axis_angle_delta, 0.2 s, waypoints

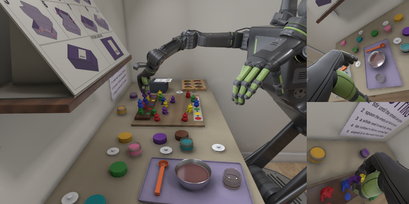R 628 -213 106, 1 -4 -100, 46 -89 4, 7, tips 15 32 124, 16 64 125, 6 45 65, -10 41 58, -22 42 52. L 398 400 273, 0 0 -100, -100 0 0, 96, tips 15 12 123, 21 -106 124, 4 -106 125, -13 -107 122, -28 -104 102. Base. Camera 714 834 458, -12 -92 -37, -99 15 -6

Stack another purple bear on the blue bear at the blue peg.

right position: -0.1 -0.1 -0.5; rotation: 0.39 -0.40 0.83 0.1; gripper: 0.0; thumb: 0.1 0.7 -0.2; index: 0.1 -0.7 -0.2; middle: 0.0 0.0 0.0; ring: 0.0 0.0 0.0; little: 0.0 0.0 0.0
left position: 0.0 0.0 0.0; rotation: 0.59 -0.81 -0.03 0.1
base: 0.0 0.0 0.0
